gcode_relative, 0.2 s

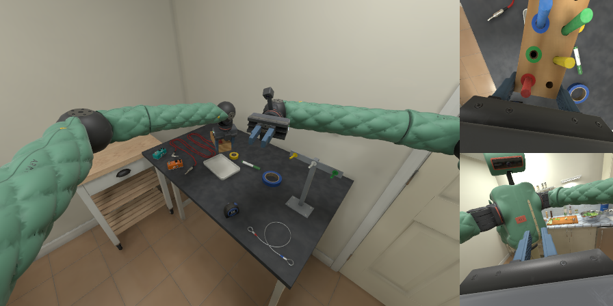R 527 -145 525, -84 54 3, 54 84 1, 21. L 943 -109 241, 16 3 -99, 21 -98 1, 70. Camera 156 -18 762, 81 -12 -58, -15 -99 0

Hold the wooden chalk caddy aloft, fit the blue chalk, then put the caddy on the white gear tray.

T1 G91 G1 X0.0 Y0.1 Z0.0
T2 G91 G1 X27.3 Y-11.1 Z-10.0 A-0.2 B-0.1 C8.3 S56.0
